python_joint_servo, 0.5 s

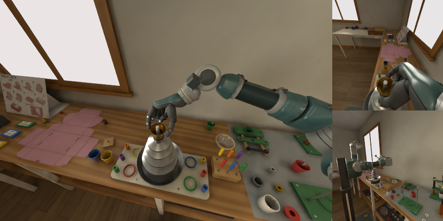R joints 97 32 -83 106 130 -61 3, 366 101 309, -54 13 -83, 22 98 0, 36, tips 15 11 124, 15 82 126, 6 43 74, -10 41 65, -21 39 59. Torso joints 678. Base. Camera 136 17 607, 73 18 -66, 23 -97 0
arm.servo_j([1.688, 0.554, -1.454, 1.855, 2.270, -1.059, 0.059])
arm.gripper.move(0.036)
arm.move_thumb(0.015, 0.011, 0.124)
arm.move_index(0.015, 0.082, 0.126)
arm.move_middle(0.006, 0.043, 0.074)
arm.move_ring(-0.010, 0.041, 0.065)
arm.move_little(-0.021, 0.039, 0.059)
torso.move(0.678)
base.move(0.000, 0.000, 0.000)

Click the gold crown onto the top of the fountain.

arm.servo_j([1.816, 0.550, -1.461, 1.914, 2.169, -1.050, 0.120])
arm.move_thumb(0.015, 0.012, 0.124)
arm.move_index(0.015, 0.082, 0.125)
arm.move_ring(-0.010, 0.041, 0.066)
